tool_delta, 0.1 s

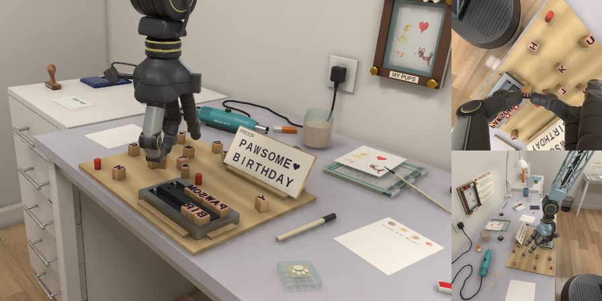R -95 323 755, 0 100 0, 20 0 98, 12, tips 0 -20 158, 30 117 163, 0 16 160, -30 114 166. Base. Camera 399, 2 38 92, 100 -5 0

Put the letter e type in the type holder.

R476486500500500535488t500501499i500500500m500498499r500503498 B500500500
